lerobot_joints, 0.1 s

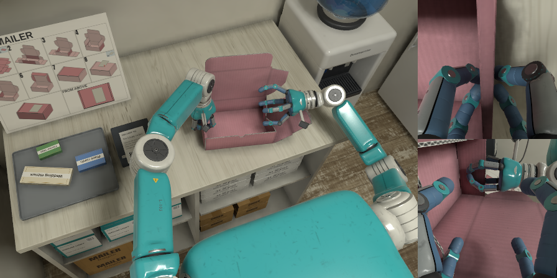R joints 29 39 -7 95 111 -64 -15, 513 -189 970, 25 95 -16, 68 -6 73, 93, tips 0 -53 123, 53 0 123, 0 53 123, -53 0 123. L joints 99 11 -90 42 109 -79 -10, 563 -3 894, -1 -6 -100, -53 84 -4, 12, tips 0 16 120, 9 0 119, 0 -9 119, -17 0 120. Torso joints 391. Base. Camera -70 240 1901, 48 -20 -85, -35 -94 2
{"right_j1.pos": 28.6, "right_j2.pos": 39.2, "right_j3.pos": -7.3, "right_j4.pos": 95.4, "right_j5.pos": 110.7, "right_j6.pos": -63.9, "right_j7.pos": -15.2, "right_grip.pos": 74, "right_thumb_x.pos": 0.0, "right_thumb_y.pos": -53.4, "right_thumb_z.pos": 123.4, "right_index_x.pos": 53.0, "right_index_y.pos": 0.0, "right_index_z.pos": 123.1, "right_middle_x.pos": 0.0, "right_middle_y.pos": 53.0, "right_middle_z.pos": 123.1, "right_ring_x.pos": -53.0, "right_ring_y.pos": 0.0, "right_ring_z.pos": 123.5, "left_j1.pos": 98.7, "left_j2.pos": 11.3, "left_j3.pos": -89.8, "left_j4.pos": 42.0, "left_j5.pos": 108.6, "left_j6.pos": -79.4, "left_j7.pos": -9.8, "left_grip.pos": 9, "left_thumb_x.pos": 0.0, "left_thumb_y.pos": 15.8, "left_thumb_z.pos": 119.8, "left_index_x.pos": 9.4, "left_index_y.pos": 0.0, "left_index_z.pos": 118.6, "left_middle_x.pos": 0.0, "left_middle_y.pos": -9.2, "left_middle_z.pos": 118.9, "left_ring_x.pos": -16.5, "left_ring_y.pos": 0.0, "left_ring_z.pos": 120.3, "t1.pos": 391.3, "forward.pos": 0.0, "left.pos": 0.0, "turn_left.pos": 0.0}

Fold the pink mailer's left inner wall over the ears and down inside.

{"right_j1.pos": 28.3, "right_j2.pos": 38.6, "right_j3.pos": -7.5, "right_j4.pos": 94.5, "right_j5.pos": 110.6, "right_j6.pos": -64.1, "right_j7.pos": -16.1, "right_grip.pos": 76, "right_thumb_x.pos": 0.0, "right_thumb_y.pos": -56.9, "right_thumb_z.pos": 122.7, "right_index_x.pos": 52.9, "right_index_y.pos": 0.0, "right_index_z.pos": 122.7, "right_middle_x.pos": 0.0, "right_middle_y.pos": 53.2, "right_middle_z.pos": 122.6, "right_ring_x.pos": -61.2, "right_ring_y.pos": 0.0, "right_ring_z.pos": 121.6, "left_j1.pos": 98.8, "left_j2.pos": 11.2, "left_j3.pos": -89.6, "left_j4.pos": 41.5, "left_j5.pos": 108.8, "left_j6.pos": -79.7, "left_j7.pos": -10.2, "left_grip.pos": 0, "left_thumb_x.pos": 0.0, "left_thumb_y.pos": 8.8, "left_thumb_z.pos": 116.8, "left_index_x.pos": -0.6, "left_index_y.pos": 1.0, "left_index_z.pos": 113.6, "left_middle_x.pos": -2.0, "left_middle_y.pos": 1.8, "left_middle_z.pos": 112.8, "left_ring_x.pos": 0.5, "left_ring_y.pos": 1.0, "left_ring_z.pos": 111.3, "t1.pos": 390.9, "forward.pos": -0.1, "left.pos": 0.0, "turn_left.pos": 0.0}
